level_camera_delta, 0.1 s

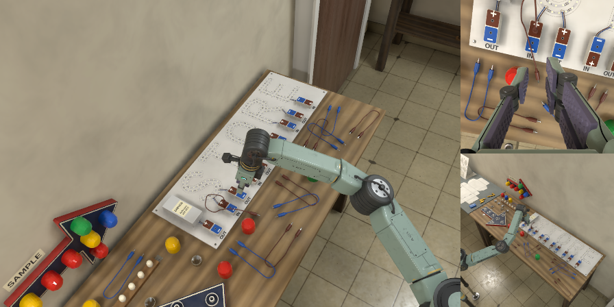R -56 1118 758, -22 97 11, 35 -3 94, 22. Base. Camera 2102, -7 78 62, 100 8 0

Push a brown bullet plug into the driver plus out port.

R518556496495486493500 B500500500
